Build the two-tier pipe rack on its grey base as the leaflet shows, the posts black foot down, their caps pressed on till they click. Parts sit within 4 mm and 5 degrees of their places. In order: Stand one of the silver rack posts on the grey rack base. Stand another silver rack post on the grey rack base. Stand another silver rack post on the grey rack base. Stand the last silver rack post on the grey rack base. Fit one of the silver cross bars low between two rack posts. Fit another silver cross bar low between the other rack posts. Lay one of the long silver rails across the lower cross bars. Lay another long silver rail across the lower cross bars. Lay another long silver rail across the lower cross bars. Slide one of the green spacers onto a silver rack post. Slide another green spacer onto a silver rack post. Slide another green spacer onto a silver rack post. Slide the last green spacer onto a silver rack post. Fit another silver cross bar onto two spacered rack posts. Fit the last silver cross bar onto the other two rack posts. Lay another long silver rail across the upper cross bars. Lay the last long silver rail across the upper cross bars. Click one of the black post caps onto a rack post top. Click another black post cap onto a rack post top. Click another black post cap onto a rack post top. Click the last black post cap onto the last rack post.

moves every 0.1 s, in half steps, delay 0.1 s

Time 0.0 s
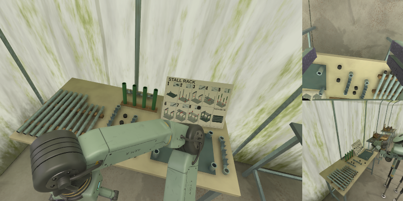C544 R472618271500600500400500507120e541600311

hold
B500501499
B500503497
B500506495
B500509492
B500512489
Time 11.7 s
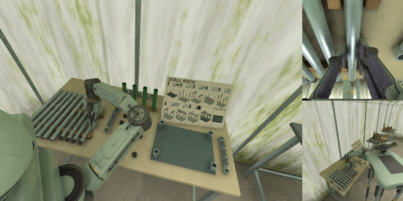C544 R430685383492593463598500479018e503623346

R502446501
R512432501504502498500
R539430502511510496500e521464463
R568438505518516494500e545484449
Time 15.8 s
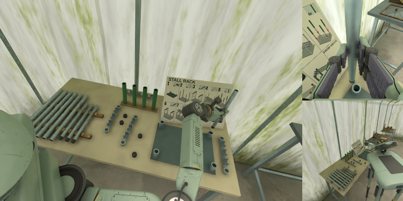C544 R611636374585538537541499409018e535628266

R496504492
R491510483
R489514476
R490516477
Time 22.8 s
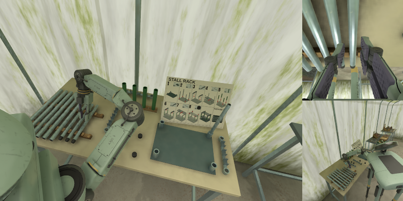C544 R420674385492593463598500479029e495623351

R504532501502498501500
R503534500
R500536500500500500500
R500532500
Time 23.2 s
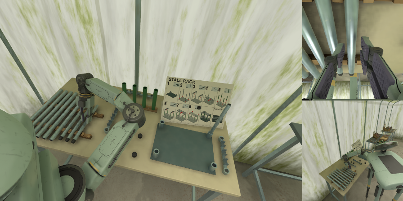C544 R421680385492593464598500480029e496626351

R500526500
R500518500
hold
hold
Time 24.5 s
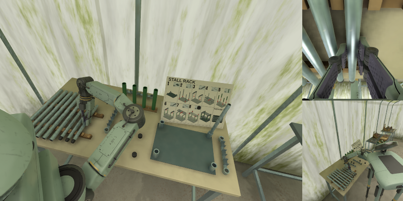C544 R420685385492593463598500479018e496628352

hold
R500486500
R500468500
R503444502503500500500
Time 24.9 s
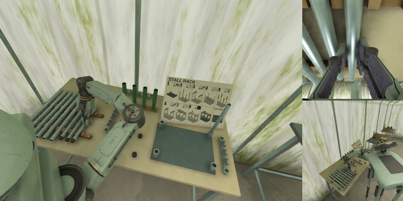C544 R420684385492593463598500479018e496628352

R510426503507500501500
R531424506518500504500
R554430509529502505500
R573434514535504504500
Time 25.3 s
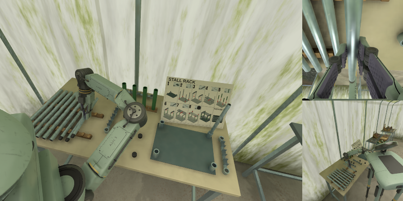C544 R424669386491596472598504480018e498621348

R580438517536504503500e564476425
R585444521537504498500
R588450521538506497500
R591452520537506496500e554508431
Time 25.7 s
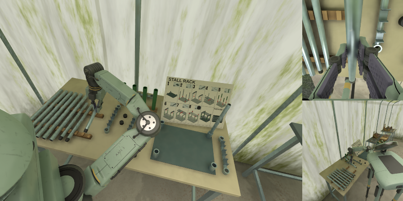C544 R442656390489599500597511478018e512614332

R596452520535506494500e554526438
R599456519535508492500e548524436
R598458518536508490500
R597462515536506490500
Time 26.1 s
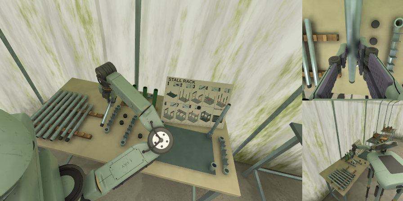C544 R462647394494596527596512476018e523617317

R599464514536506490500
R601468513537506488500
R596470507534506489500
R599472504534506486500
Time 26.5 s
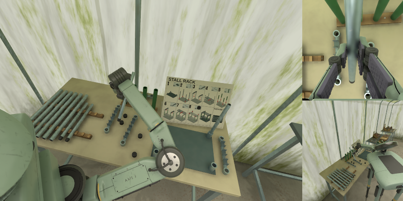C544 R484639397503585552596511476018e531621301

R597476500534504486500e521532418
R598482495537502486500e519546414
R597484490534502486500e517556417
R601490485535502484500
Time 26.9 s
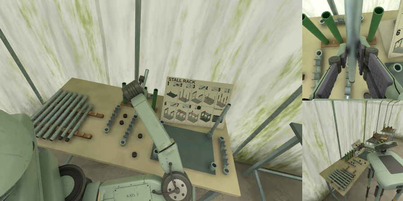C544 R505635397513568572597508476018e536629283

R596496481535498484500
R594502474532496485500
R589506471530496485500
R569508473523498487500
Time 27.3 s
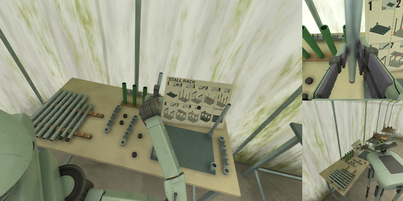C544 R525634392518547586598502478018e537646266

R542508482515498491500
R519504492
R507500498503500500500
hold
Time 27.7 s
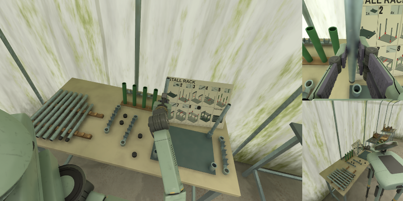C544 R534635389519538591598499480018e535658257

hold
R505504491
R509510482
R514514475
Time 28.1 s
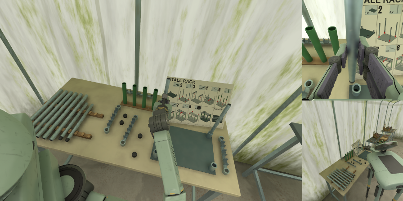C544 R534636388519537591598499480018e535659257

R513516477
R510518485
R503518492
R500518500
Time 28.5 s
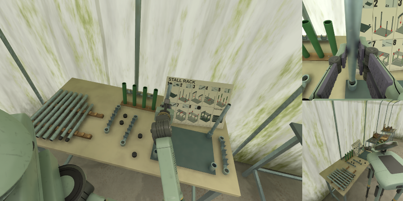C544 R536640384519537591598500480018e533663252

R500516500
R500520500
R498528499
R500536500
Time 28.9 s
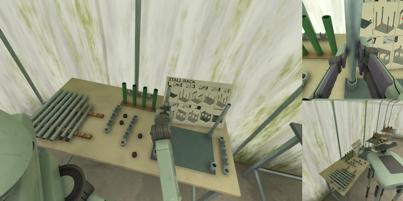C544 R536644384519537591598499480018e533666251

R500538500
R498534499
R498526499
R499522502
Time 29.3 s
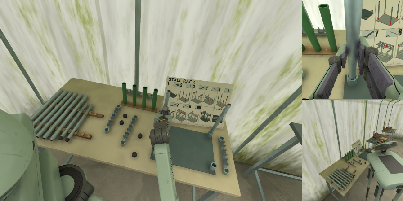C544 R536651384519537591598499479018e531672250

R500516503
R499508502
hold
hold
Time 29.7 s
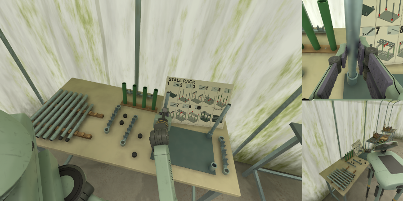C544 R536654384520537591598499479018e530674249

R499506502500500500517
hold
hold
hold
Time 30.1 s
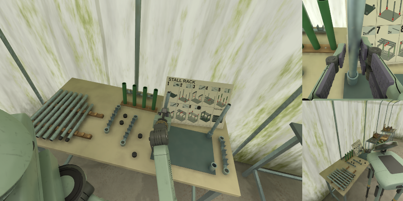C544 R536654384520537591598499479029e530675249

hold
hold
R501500498
R498494486
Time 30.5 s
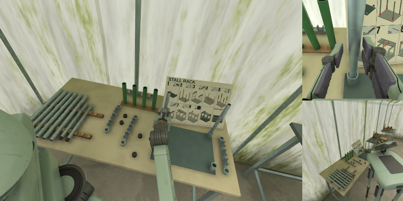C544 R536654384519537591598499479035e530675249

R495486471
R488476450
R481470437497500500494
R454474441485498503500
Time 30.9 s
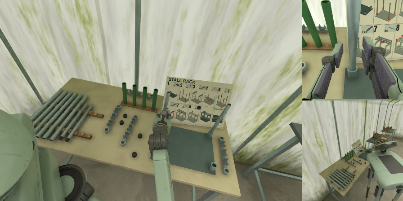C544 R535651376520537591598499479035e528674244

R426482452473494505500
R405490469467494507500
R397498485463494509500e524386524
R390504500460494509500
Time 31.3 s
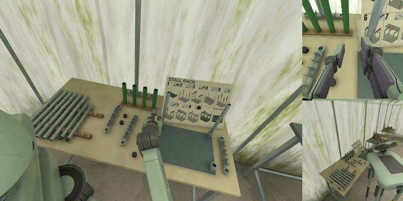C544 R519647367515554583598499482029e529661239

R390508508461496510500
R390510513461496510500
R388512519461496510500
R392514525463496509500
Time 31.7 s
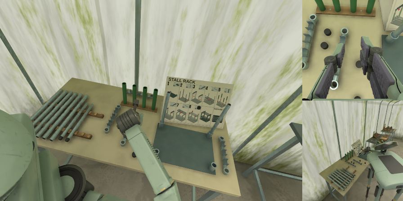C544 R495649369508576564599501485029e533635253

R396516525464498510500
R396516525464500510500e487440637
R393518526463500509500e483470657
R395520527463498509500e477496665
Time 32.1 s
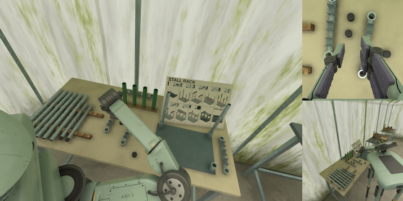C544 R473652374503591542599504485029e532617280

R396522525463498509500e463496651
R396522525464500507500e451502644
R396524525464502507500e440514641
R395528524464502507500e432512629
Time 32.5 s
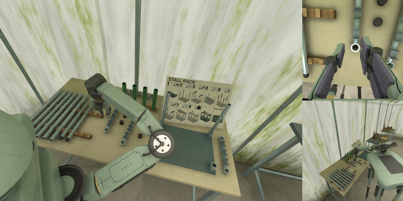C544 R451657380497599515599505484029e524615313

R399530522462500506500e422504612
R398532519463500504500e417510603
R401536519463502504500
R406542516465502503500
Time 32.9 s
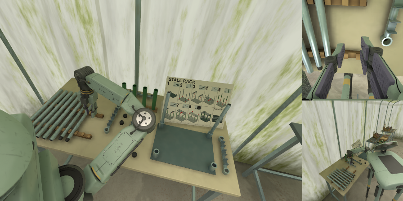C544 R429664384494599486598504482029e507618339

R413544513468502503500e417520570
R433536511476502501500
R459522506484502500500
R482512504
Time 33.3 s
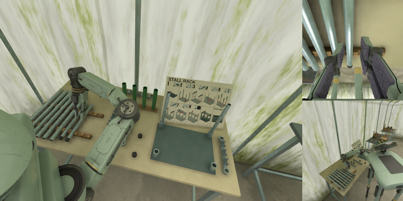C544 R412672387493593465598500480029e490622354

hold
R500500500
hold
R500502500500500500500
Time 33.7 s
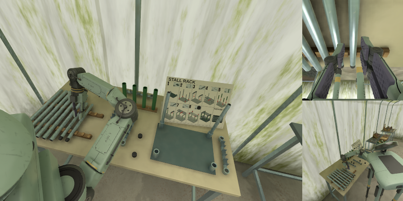C544 R411673387492593463598500480029e488624356

R501510498
R501522498
R503530500
R502534501
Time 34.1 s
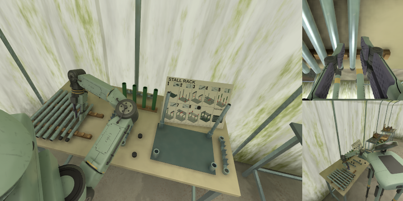C544 R411676387493593463598500480029e488625356

R500534500
R500532500
R500528500
R500524500
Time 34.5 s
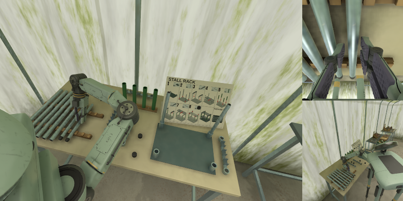C544 R411683387493593463598500480029e489628357

R500514500
hold
hold
R500500500500502500489
R499500502500502500471
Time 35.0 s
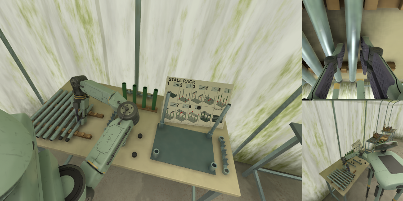C544 R411686387492593463598500480029e489630357

hold
hold
hold
hold
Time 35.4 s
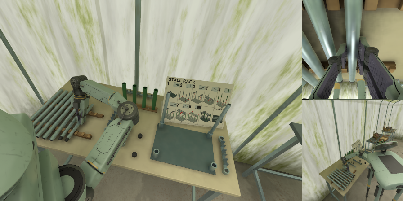C544 R411686387492593463598500479018e489630357

hold
hold
hold
R500484500
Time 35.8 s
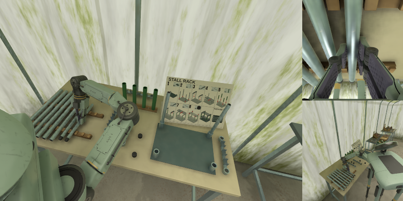C544 R411686387492593463598500479018e489630357

R501466498
R504444498
R512432497501502498500
R542430492508506493500
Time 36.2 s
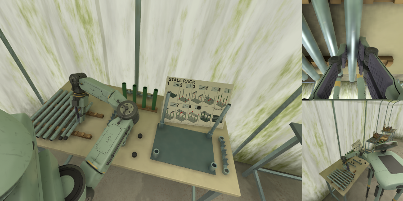C544 R411679387492593464598500479018e489626356

R571438484513510490500
R588442475517514488500
R593446472517516485500
R593454469517516485500e560460423
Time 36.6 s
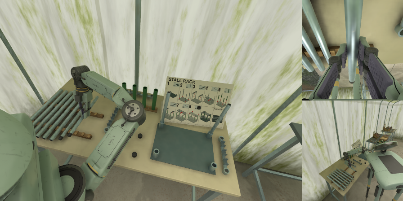C544 R424665384496596473596496471018e498616346

R596458466518518484500e565488427
R600460464520520485500e564494421
R598464462520522485500e556486412
R599466461521522483500
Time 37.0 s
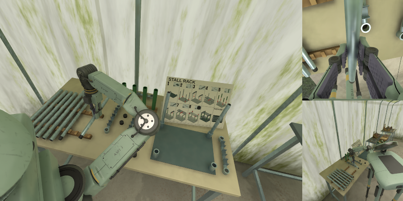C544 R445656377503599487590492458018e512611329

R598468462521522483500
R602468463521524483500
R604470465522524482500
R603472466522524482500e529500401
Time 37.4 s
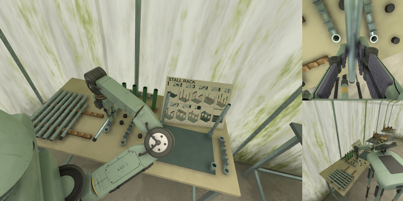C544 R466649369514599502581490442018e522606307

R604470467522524482500e524506404
R603472472522524482500e516508408
R604472475520524480500e508502409
R604472475519524479500e498494409
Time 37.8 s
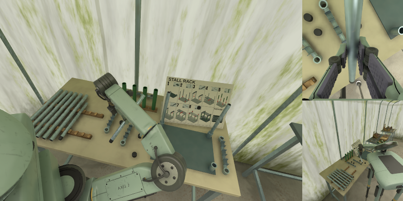C544 R489643362528595515567492427018e527607285

R607472474519524479500
R605474476519522479500
R610474477517522478500
R607476477517520478500
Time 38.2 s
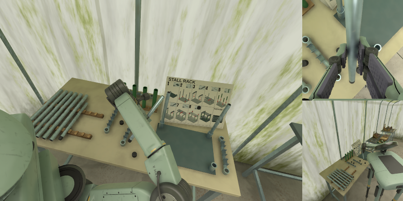C544 R511637356545587522552494415018e527608267

R605480476514518478500
R607484474513518477500
R608486473513518477500
R609488471512516479500
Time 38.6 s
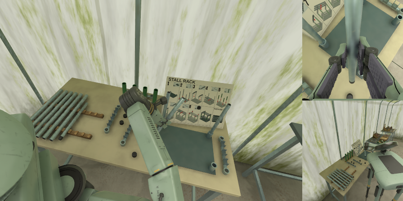C544 R534633351561576523539497408018e525611255

R609490468510516477500e500530462
R608496465509516479500e506542467
R608500465507514478500e503540467
R605502463506512479500
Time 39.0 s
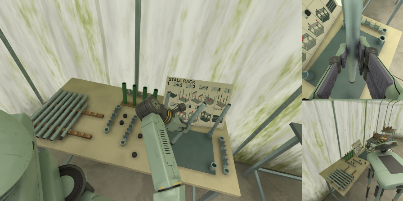C544 R558631344575563520527499404018e525617246

R602506461506512479500
R605510457504512478500
R600512457503510480500
R596514456504510482500e494526472
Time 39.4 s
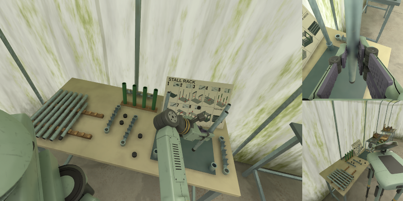C544 R580632335585550515518499402018e524624238

R593516456504510482500e491514475
R572514467501508486500e494508485
R547510479500504490500e497510490
R522506492e499508494
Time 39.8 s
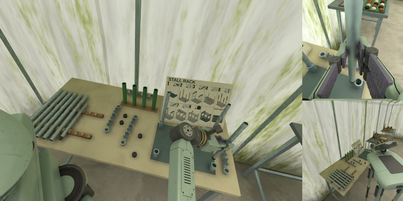C544 R599635326591539509510499401018e523627234

hold
hold
hold
hold
R492506494
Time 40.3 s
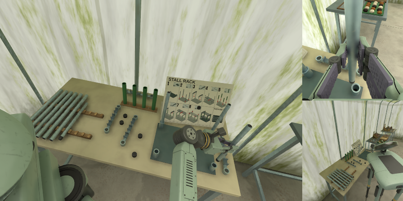C544 R602635325592538509510499401018e523628233

R487512487
R485516483
R487516485
R490516490
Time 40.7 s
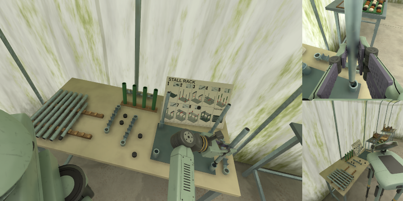C544 R599638322592538509510499401018e521629230

R495516496
R499516502
R500518500
R500522500
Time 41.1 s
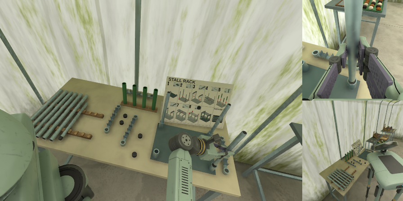C544 R598642321592538509510499401018e521631229

R500530500500500500500
R500534500
R500536500
R500534500
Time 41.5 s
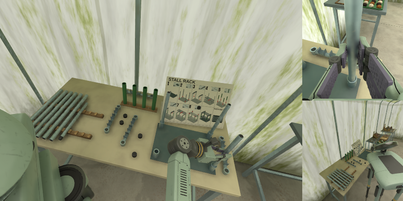C544 R598648321592537509510499401018e521635228

R500524500
R500518500e500502500
R500516500
hold
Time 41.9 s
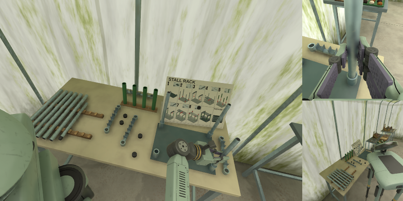C544 R598653321592537509510499401018e521638228

hold
hold
R501508498502500501517
hold
hold
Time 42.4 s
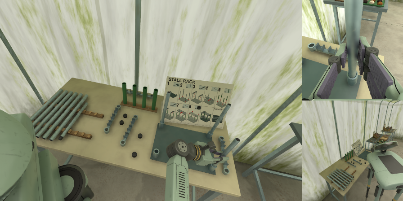C544 R598654321592537509510500401021e521638228

hold
hold
hold
R493496499
